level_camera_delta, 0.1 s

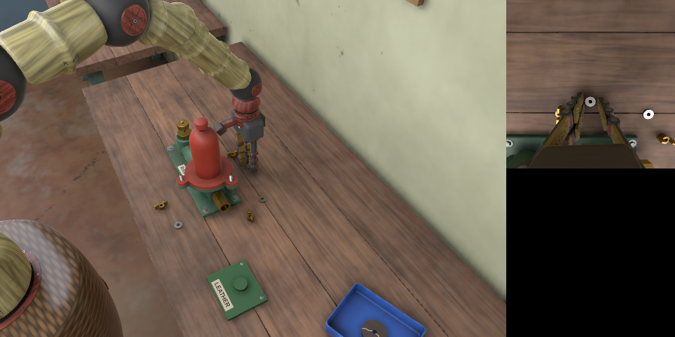R -40 881 870, 0 100 0, 50 0 -86, 29. Camera 902, -3 72 69, 100 3 0

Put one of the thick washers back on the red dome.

R500502500500500500490
